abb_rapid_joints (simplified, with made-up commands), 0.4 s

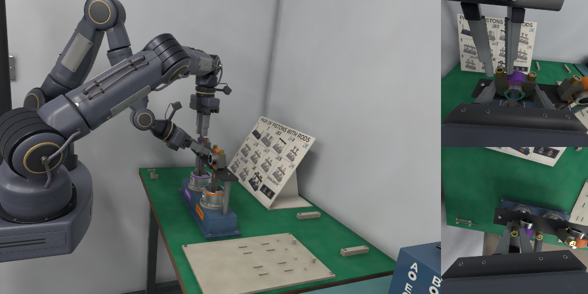R joints -25 64 31 49 -42 89 -144, 534 111 245, 0 0 -100, 26 -97 0, 20. L joints -49 44 -32 128 26 -45 -7, 528 83 195, 91 -2 -42, -3 -100 0, 74. Torso joints 551. Base. Camera 152 -910 484, 39 88 -25, 92 -38 10
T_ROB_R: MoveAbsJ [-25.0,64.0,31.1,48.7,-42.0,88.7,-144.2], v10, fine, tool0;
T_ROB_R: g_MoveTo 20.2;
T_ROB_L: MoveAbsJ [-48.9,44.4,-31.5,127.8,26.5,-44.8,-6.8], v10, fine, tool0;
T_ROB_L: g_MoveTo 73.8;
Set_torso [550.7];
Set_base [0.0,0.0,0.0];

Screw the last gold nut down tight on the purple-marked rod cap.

T_ROB_R: MoveAbsJ [-24.7,64.1,32.0,48.7,-42.7,89.0,-151.1], v10, fine, tool0;
T_ROB_R: g_MoveTo 0.0;
T_ROB_L: MoveAbsJ [-49.0,44.4,-31.6,127.8,26.6,-44.8,-6.9], v10, fine, tool0;
T_ROB_L: g_MoveTo 64.0;
